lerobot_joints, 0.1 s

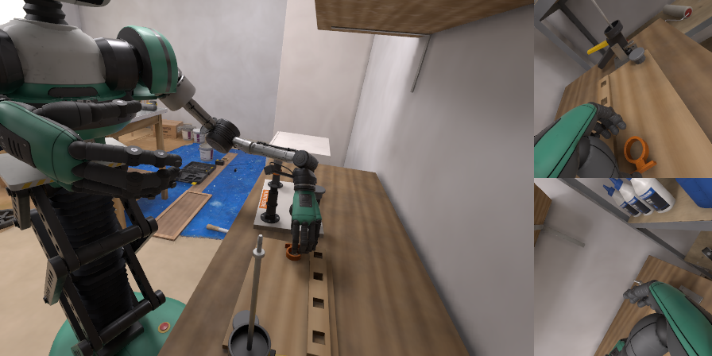R joints 17 16 -4 134 51 -71 94, 459 -52 410, 17 99 -3, 91 -17 -39, 96, tips 15 -12 123, 21 106 124, 4 106 125, -13 107 122, -28 104 102. L joints 22 40 -12 82 70 -71 -53, 509 309 63, 0 0 -100, -61 80 0, 64, tips 15 -7 124, 21 -86 125, 4 -86 125, -12 -87 122, -27 -88 109. Torso joints 317. Base. Camera 748 -215 503, -51 75 -42, 80 59 9
{"right_j1.pos": 17.2, "right_j2.pos": 15.8, "right_j3.pos": -3.9, "right_j4.pos": 133.8, "right_j5.pos": 50.6, "right_j6.pos": -71.0, "right_j7.pos": 94.3, "right_grip.pos": 100, "right_thumb_x.pos": 15.0, "right_thumb_y.pos": -12.0, "right_thumb_z.pos": 123.1, "right_index_x.pos": 21.1, "right_index_y.pos": 105.7, "right_index_z.pos": 124.2, "right_middle_x.pos": 4.0, "right_middle_y.pos": 106.3, "right_middle_z.pos": 125.3, "right_ring_x.pos": -12.5, "right_ring_y.pos": 106.7, "right_ring_z.pos": 121.6, "right_little_x.pos": -28.1, "right_little_y.pos": 104.4, "right_little_z.pos": 102.2, "left_j1.pos": 22.1, "left_j2.pos": 39.6, "left_j3.pos": -11.7, "left_j4.pos": 81.7, "left_j5.pos": 70.0, "left_j6.pos": -71.0, "left_j7.pos": -52.8, "left_grip.pos": 67, "left_thumb_x.pos": 15.1, "left_thumb_y.pos": -7.3, "left_thumb_z.pos": 124.0, "left_index_x.pos": 21.1, "left_index_y.pos": -86.3, "left_index_z.pos": 125.2, "left_middle_x.pos": 3.9, "left_middle_y.pos": -86.4, "left_middle_z.pos": 125.1, "left_ring_x.pos": -12.4, "left_ring_y.pos": -86.6, "left_ring_z.pos": 122.0, "left_little_x.pos": -27.4, "left_little_y.pos": -88.4, "left_little_z.pos": 109.5, "t1.pos": 316.8, "forward.pos": 0.0, "left.pos": 0.0, "turn_left.pos": 0.0}

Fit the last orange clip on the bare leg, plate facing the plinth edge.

{"right_j1.pos": 17.2, "right_j2.pos": 15.8, "right_j3.pos": -3.9, "right_j4.pos": 133.8, "right_j5.pos": 50.6, "right_j6.pos": -71.0, "right_j7.pos": 94.3, "right_grip.pos": 100, "right_thumb_x.pos": 14.9, "right_thumb_y.pos": -12.0, "right_thumb_z.pos": 123.1, "right_index_x.pos": 21.1, "right_index_y.pos": 105.6, "right_index_z.pos": 124.2, "right_middle_x.pos": 3.9, "right_middle_y.pos": 106.3, "right_middle_z.pos": 125.3, "right_ring_x.pos": -12.6, "right_ring_y.pos": 106.7, "right_ring_z.pos": 121.6, "right_little_x.pos": -28.2, "right_little_y.pos": 104.3, "right_little_z.pos": 102.2, "left_j1.pos": 21.8, "left_j2.pos": 38.5, "left_j3.pos": -12.3, "left_j4.pos": 79.1, "left_j5.pos": 69.7, "left_j6.pos": -69.3, "left_j7.pos": -55.1, "left_grip.pos": 67, "left_thumb_x.pos": 15.2, "left_thumb_y.pos": -7.1, "left_thumb_z.pos": 124.0, "left_index_x.pos": 21.1, "left_index_y.pos": -86.5, "left_index_z.pos": 125.2, "left_middle_x.pos": 3.9, "left_middle_y.pos": -86.6, "left_middle_z.pos": 125.1, "left_ring_x.pos": -12.4, "left_ring_y.pos": -86.8, "left_ring_z.pos": 122.0, "left_little_x.pos": -27.6, "left_little_y.pos": -88.7, "left_little_z.pos": 109.4, "t1.pos": 316.8, "forward.pos": 0.1, "left.pos": 0.0, "turn_left.pos": 0.0}
